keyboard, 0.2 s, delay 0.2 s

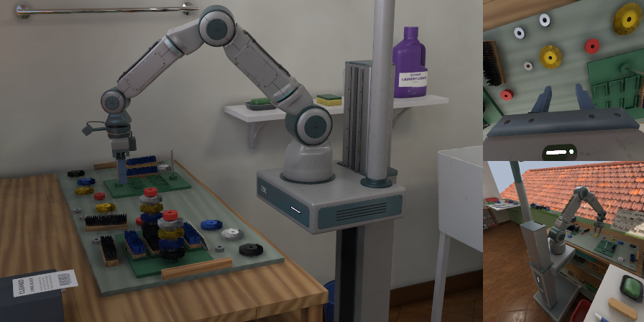R -352 484 1635, 2 100 2, -22 -1 97, 47. Base. Camera 1465, 0 26 97, 100 2 0

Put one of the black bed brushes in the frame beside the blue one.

> a1 s46 e2
